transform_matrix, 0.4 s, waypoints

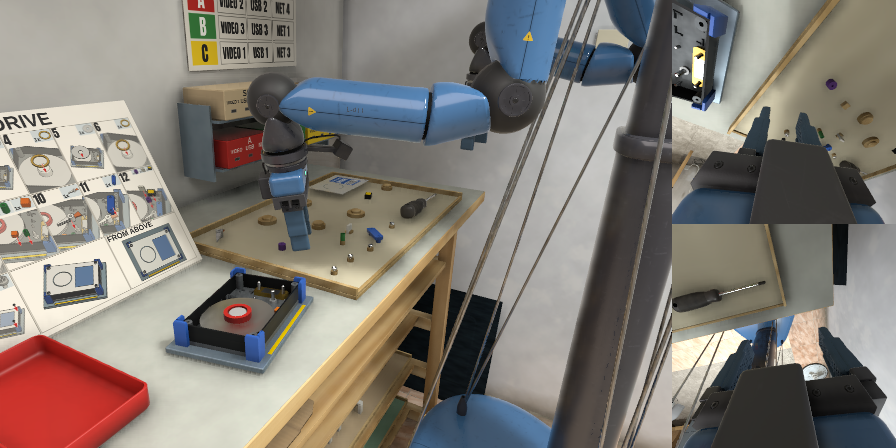R 220 -226 152, 0 0 -100, -6 -100 0, 94. L 362 304 66, -8 -18 -98, 49 -86 12, 39. Base. Camera -31 899 360, 45 -82 -36, -87 -49 2
right matrix: 0.998 -0.057 -0.001 0.220 -0.057 -0.998 -0.004 -0.226 -0.001 0.004 -1.000 0.152; gripper: 0.094
left matrix: 0.866 0.494 -0.077 0.362 0.475 -0.861 -0.183 0.304 -0.156 0.122 -0.980 0.066; gripper: 0.039
base: 0.000 0.000 0.000

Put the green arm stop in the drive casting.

right matrix: 0.998 -0.057 -0.001 0.220 -0.057 -0.998 -0.003 -0.226 -0.001 0.003 -1.000 0.152
left matrix: 0.992 -0.117 -0.052 0.368 -0.121 -0.990 -0.071 0.230 -0.043 0.077 -0.996 0.076
